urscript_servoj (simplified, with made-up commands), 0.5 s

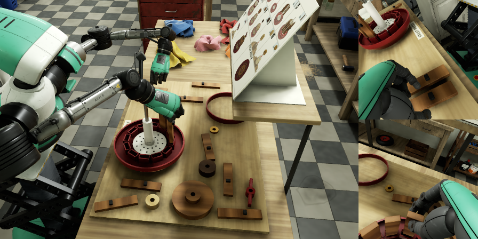R joints 149 36 -113 108 96 -55 83, 543 -8 197, 0 38 -93, 100 -3 -2, 7, tips 15 34 125, 25 55 126, 7 57 125, -10 43 56, -22 42 51. L joints 75 80 -52 94 125 -101 -67, 416 360 54, -23 1 -97, 2 100 0, 25, tips 15 -19 124, 15 -75 126, 6 -43 74, -10 -40 66, -22 -39 59. Torso joints 153. Base. Camera 652 -749 826, -8 75 -66, 99 10 -1
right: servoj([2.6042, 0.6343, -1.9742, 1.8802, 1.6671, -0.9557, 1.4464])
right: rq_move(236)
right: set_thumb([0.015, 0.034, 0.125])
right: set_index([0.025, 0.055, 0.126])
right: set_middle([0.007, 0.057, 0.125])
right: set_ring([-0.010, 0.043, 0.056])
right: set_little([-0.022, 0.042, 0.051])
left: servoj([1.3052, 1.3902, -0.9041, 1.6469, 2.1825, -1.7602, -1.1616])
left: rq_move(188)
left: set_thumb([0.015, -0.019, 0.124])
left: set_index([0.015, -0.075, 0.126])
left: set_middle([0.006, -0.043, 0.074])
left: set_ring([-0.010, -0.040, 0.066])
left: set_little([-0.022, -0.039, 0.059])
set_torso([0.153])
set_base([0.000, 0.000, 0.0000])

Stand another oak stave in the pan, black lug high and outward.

right: servoj([2.5886, 0.6299, -1.9862, 1.8804, 1.6540, -0.9520, 1.5244])
right: rq_move(255)
right: set_thumb([0.019, 0.051, 0.120])
right: set_index([0.022, 0.045, 0.123])
right: set_middle([0.006, 0.049, 0.121])
left: servoj([1.3046, 1.3902, -0.9042, 1.6466, 2.1823, -1.7599, -1.1625])
left: set_index([0.015, -0.074, 0.125])
left: set_middle([0.006, -0.044, 0.073])
set_base([0.000, 0.000, -0.0002])
